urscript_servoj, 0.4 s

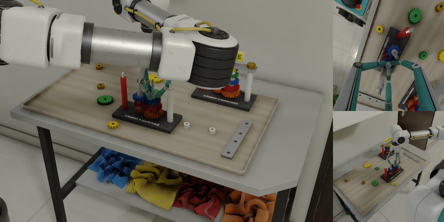R joints 77 60 -80 126 80 -91 66, 498 -242 101, 0 0 -100, 100 -1 0, 13, tips 0 -13 198, 12 6 199, -10 6 199. Torso joints 289. Base. Camera -379 -822 739, 71 43 -55, 52 -85 0
servoj([1.3492, 1.0474, -1.3992, 2.2001, 1.3881, -1.5856, 1.1517])
rq_move(236)
set_thumb([0.000, -0.013, 0.198])
set_index([0.012, 0.006, 0.199])
set_middle([-0.010, 0.006, 0.199])
set_torso([0.289])
set_base([0.000, 0.000, 0.0000])

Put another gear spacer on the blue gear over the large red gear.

servoj([1.3433, 1.0470, -1.4015, 2.2005, 1.3796, -1.5803, 1.1529])
rq_move(254)
set_thumb([0.000, -0.009, 0.197])
set_index([0.005, 0.002, 0.197])
set_middle([-0.004, 0.002, 0.197])
set_base([0.000, 0.000, 0.0002])
